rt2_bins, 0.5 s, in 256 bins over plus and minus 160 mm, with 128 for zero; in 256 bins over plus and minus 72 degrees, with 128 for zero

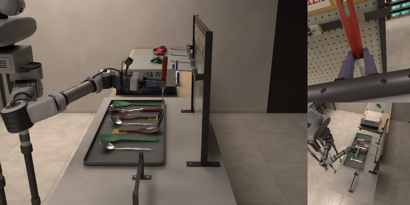R 820 -104 308, 100 -1 -7, -1 -100 1, 20. Base. Camera 841 -1394 686, -4 94 -34, 100 4 -1

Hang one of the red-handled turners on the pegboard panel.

0 145 119 114 128 128 128 255 128 128 128
